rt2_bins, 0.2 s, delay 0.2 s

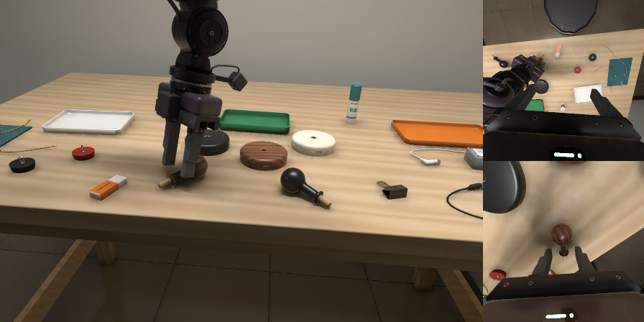R 499 -155 35, -20 12 -97, -55 -84 1, 45. L 512 -28 312, 0 0 -100, 0 100 0, 110. Camera 10 -388 308, 87 22 -44, 27 -96 3

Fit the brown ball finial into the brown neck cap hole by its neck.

0 128 128 125 128 128 128 150 128 128 128 128 128 128 0
